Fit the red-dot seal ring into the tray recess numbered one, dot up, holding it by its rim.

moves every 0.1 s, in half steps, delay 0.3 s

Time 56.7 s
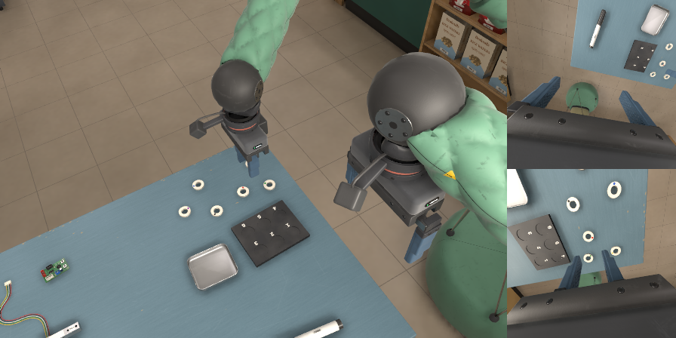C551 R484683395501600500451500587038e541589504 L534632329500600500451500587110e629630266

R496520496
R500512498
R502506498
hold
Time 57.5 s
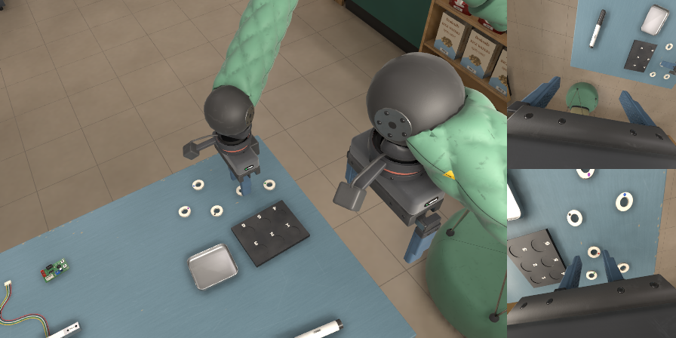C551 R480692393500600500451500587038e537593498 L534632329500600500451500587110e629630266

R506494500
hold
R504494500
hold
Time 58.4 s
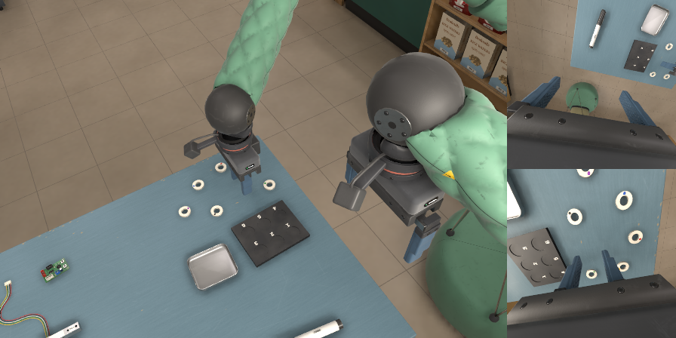C551 R480692393500600500451500587038e538593499 L534632329500600500451500587110e629630266

R469498547
R471500541
R475502539
R479506535
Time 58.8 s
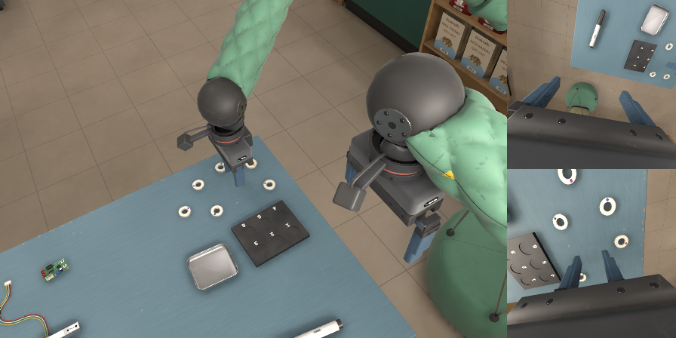C551 R474692401500600500451500587038e538595504 L534632329500600500451500587110e629630266

R483510528
R487514520
R494516510
R500516504
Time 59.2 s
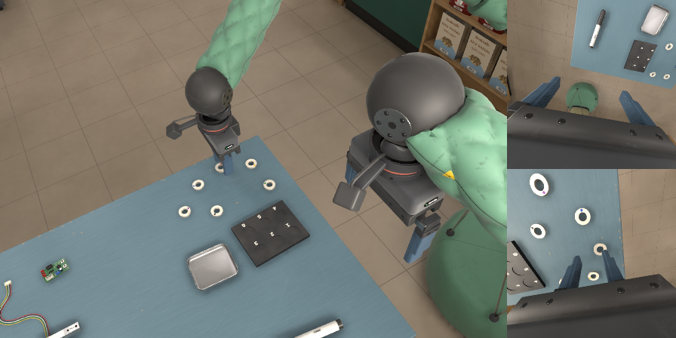C551 R469694409500600500451500587038e538597508 L534632329500600500451500587110e629630266

R502510500
R504504500
hold
hold
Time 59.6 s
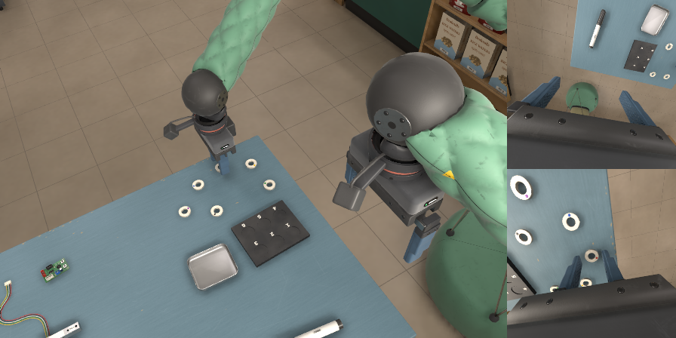C551 R467698411500600500451500587038e537599509 L534632329500600500451500587110e629630266

hold
hold
R502496500500500500482
hold
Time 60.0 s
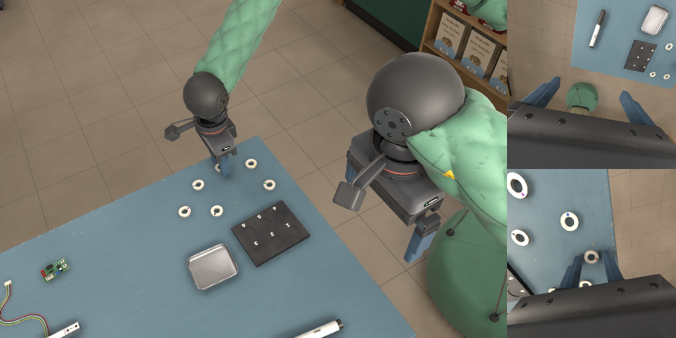C551 R467699411500600500451500587038e537599509 L534632329500600500451500587110e629630266

hold
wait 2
R504488496
R508480492
R516472482
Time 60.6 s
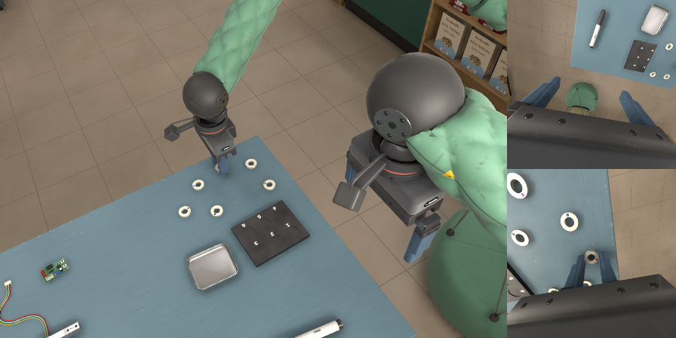C551 R467699411500600500451500587025e537599509 L534632329500600500451500587110e629630266

R529468471500500502500
R543468453
R554472439498500502500
R562476428498500504500
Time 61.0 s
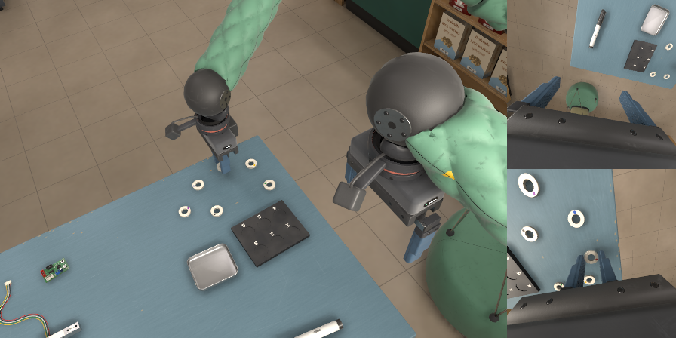C551 R469695408500600500451500587025e538598508 L534632329500600500451500587110e629630266

R568480422496500506500e493488450
R570484420496500506500
R570490420496500504500e485504448
R568492424496500504500e479520453
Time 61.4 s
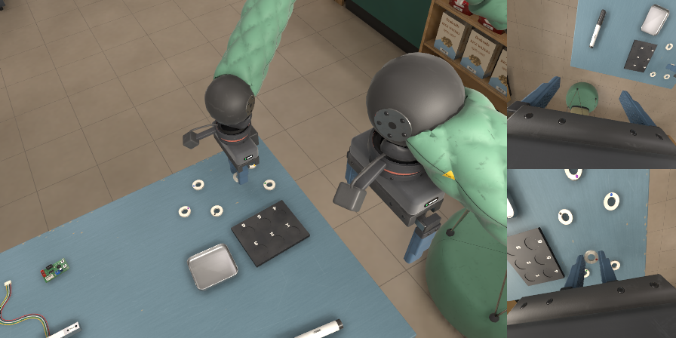C551 R482689393497600499451499587025e539591500 L534632329500600500451500587110e629630266

R562496430496500504500e483516450
R556500437498500504500e491502446
R545500447498500504500e489506450
R539502457e483522462
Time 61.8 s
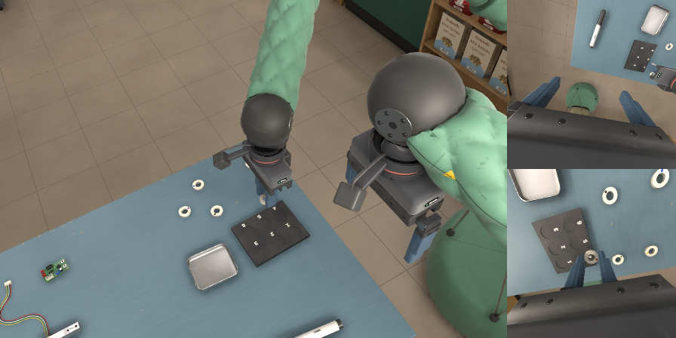C551 R497689376493600496451500587025e538590492 L534632329500600500451500587110e629630266

R531506467498500502500e479536473
R519508480e480534481
R510506488e484526482
R506502494e488518484
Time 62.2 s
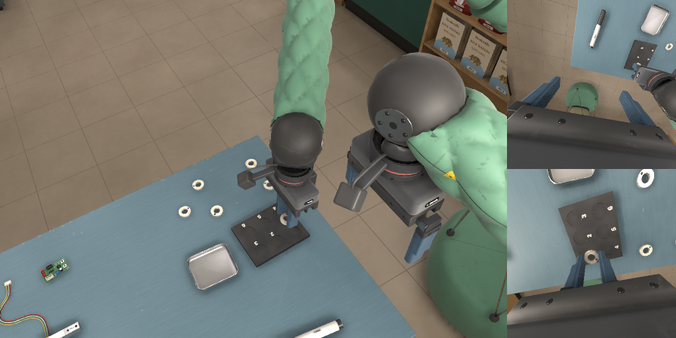C551 R504689368491600495451500587025e537589487 L534632329500600500451500587110e629630266

R506498498e490514486
hold
hold
hold
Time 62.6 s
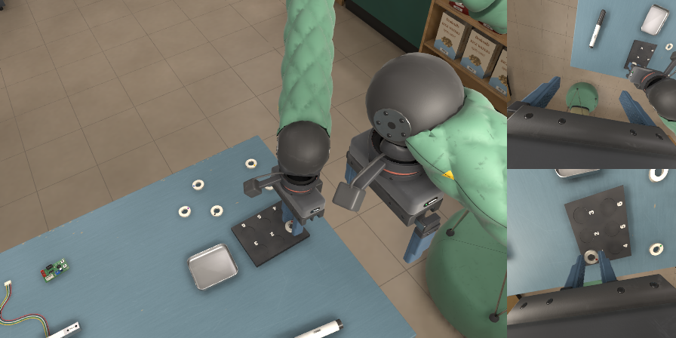C551 R506691365491599495451500587025e535593486 L534632329500600500451500587110e629630266

R502504500
R502510500
R502514500
R502516500
R502514500
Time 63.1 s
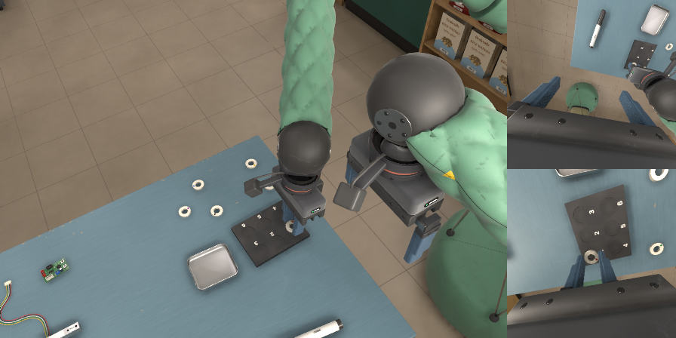C551 R506692366491599495451500587025e535594485 L534632329500600500451500587110e629630266

R504510500e488524486
R504506500
hold
R504498500502500498500
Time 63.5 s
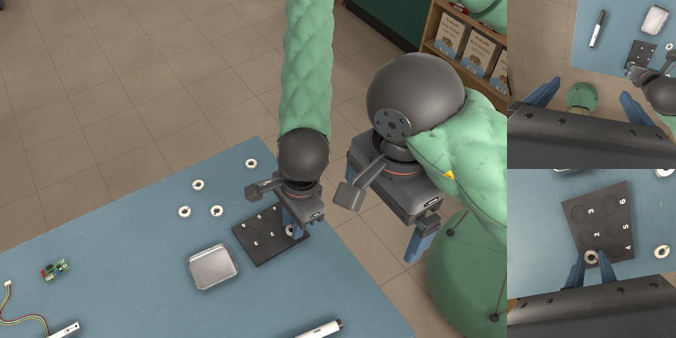C551 R506696366491599495451500587025e534595485 L534632329500600500451500587110e629630266

R506498502
R504498500504500494500
R504498500504500490500e484528482
R504500500506500488500
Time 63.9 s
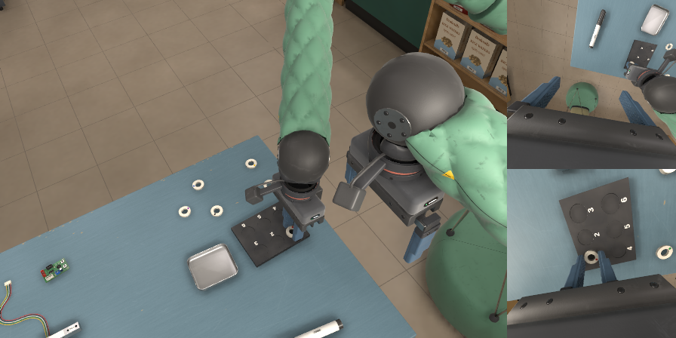C551 R506697366492600495451500587025e534596485 L534632329500600500451500587110e629630266

R502502502506500490500e482534482
hold
hold
hold
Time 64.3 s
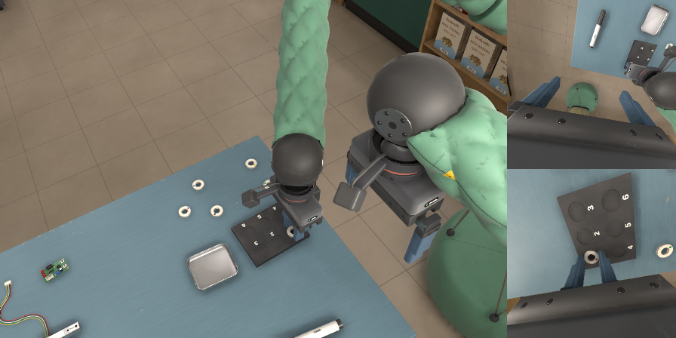C551 R506697366499600499451500587025e532600483 L534632329500600500451500587110e629630266

hold
hold
R502498498
R500500498
hold
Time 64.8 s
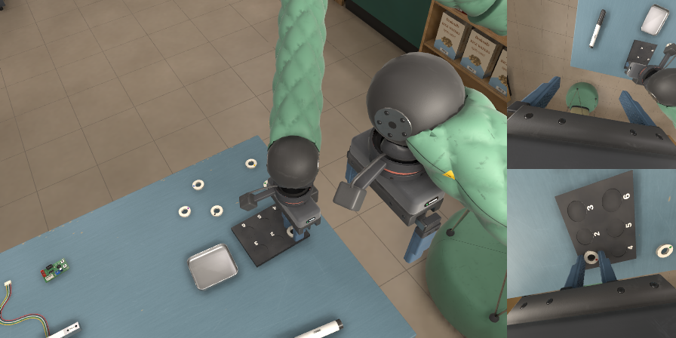C551 R506697366500600500451500587025e532600484 L534632329500600500451500587110e629630266

hold
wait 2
R502498500500500500510
R502498500500500500509
hold
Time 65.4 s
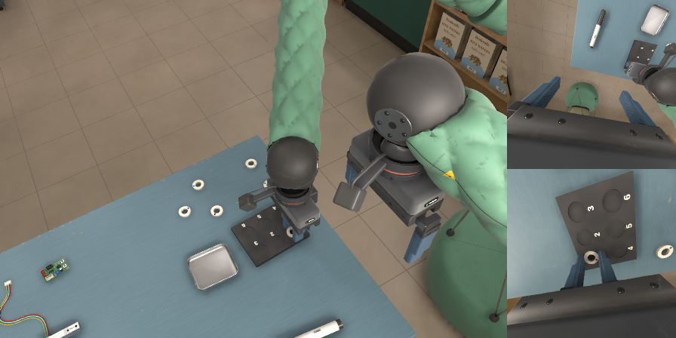C551 R506698366500600500451500587025e532600483 L534632329500600500451500587110e629630266

hold
hold
R504490500
R504478500500500500515
R504460500
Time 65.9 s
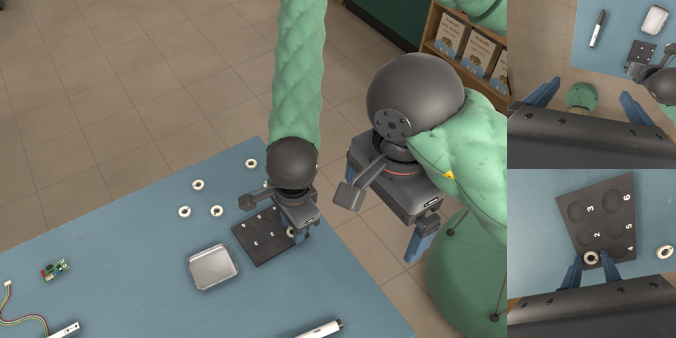C551 R506698366500600500451500587034e532600483 L534632329500600500451500587110e629630266

R504444500500500500535
R508428500e506488498
R510422502500500500521e508484500
R512428506e508484500
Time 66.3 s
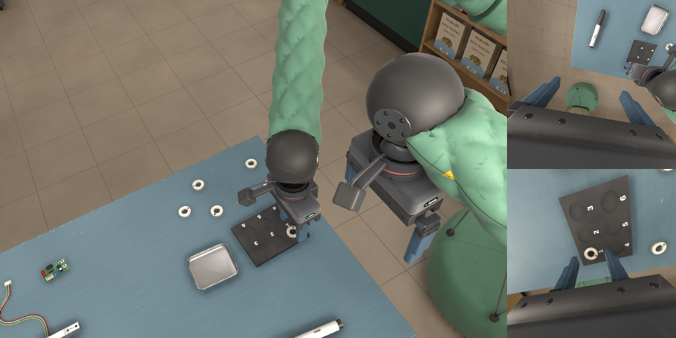C551 R506692366500600500451500587059e533599484 L534632329500600500451500587110e629630266

R514438506500500500520e506488500
R514458504e502496496
R510472502e498500490
R506486502e496504488
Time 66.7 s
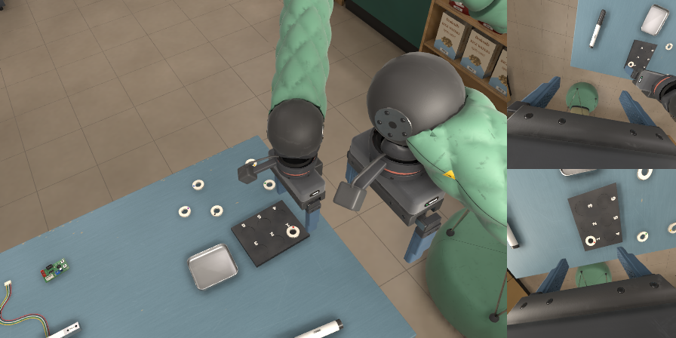C551 R508677367500600500451500587100e536593487 L534632329500600500451500587110e629630266

R504494500e494508486
Re492510484
hold
hold
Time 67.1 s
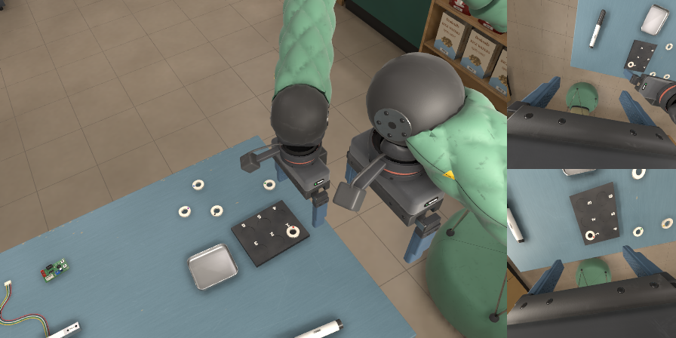C551 R509673368500600500451500587110e537590489 L534632329500600500451500587110e629630266

hold
hold
R504496500
hold
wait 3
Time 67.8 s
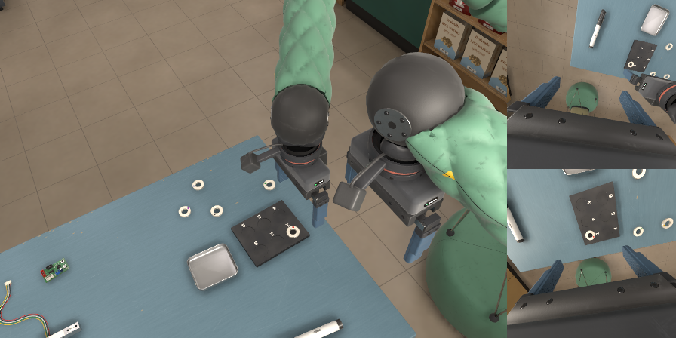C551 R510673368501600500451500587110e537590489 L534632329500600500451500587110e629630266

hold
hold
hold
hold
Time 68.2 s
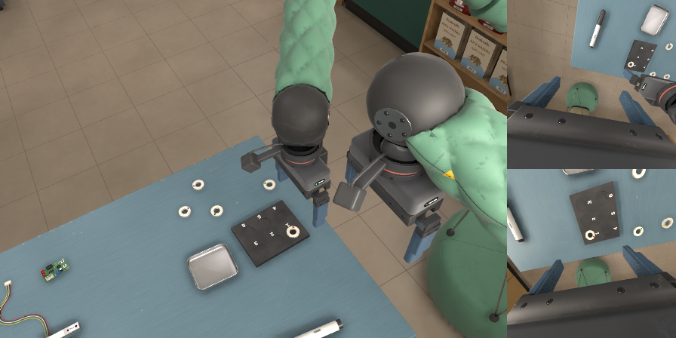C551 R510673368500600500451500587110e537590489 L534632329500600500451500587110e629630266

hold
hold
hold
hold
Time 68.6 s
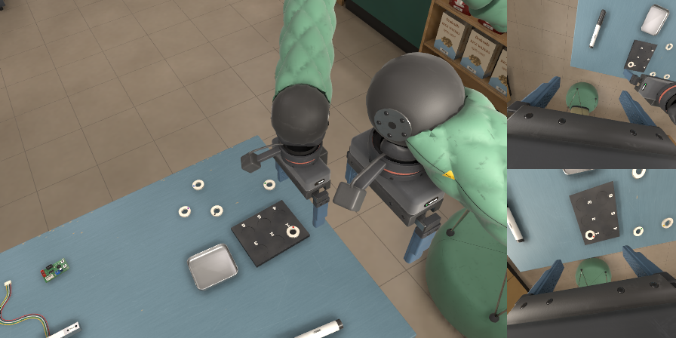C551 R510673368500600500451500587110e537590489 L534632329500600500451500587110e629630266

done
